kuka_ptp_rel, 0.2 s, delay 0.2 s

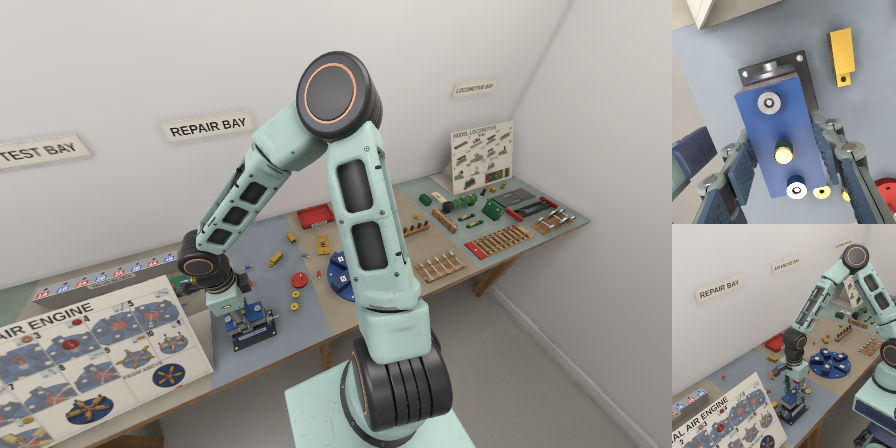R joints 12 40 61 127 -52 45 -5, 325 237 103, -1 0 -100, 100 -1 -1, 49. Torso joints 426. Base. Camera -4 104 714, 65 -27 -71, -38 -92 0

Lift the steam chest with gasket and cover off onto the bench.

PTP_REL {A1 3.41, A2 -2.02, A3 3.92, A4 -1.26, A5 3.78, A6 2.91, A7 -3.85}
GRIP(37.5)
